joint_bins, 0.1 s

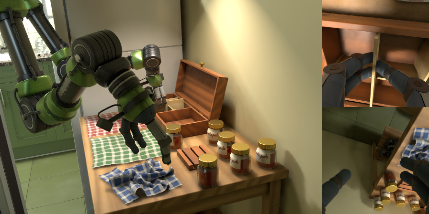R joints 59 15 114 8 -87 -167, 385 -622 213, 23 12 -97, -45 89 0, 72, tips 0 -45 145, 12 44 147, -12 44 147. L joints -19 19 84 -36 -104 -74, 591 103 65, 17 -10 -98, -1 99 -10, 0, tips 0 7 145, 12 -8 147, -12 -8 145. Torso joints 656. Base. Camera 267 -1223 522, 22 92 -33, 96 -26 -7

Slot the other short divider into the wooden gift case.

128 128 128 128 128 128 146 128 128 128 128 128 128 128 128 128 128 128 127 128 129 128 0 128 128 128 128 128 128 128 128 128 128 128 128 128
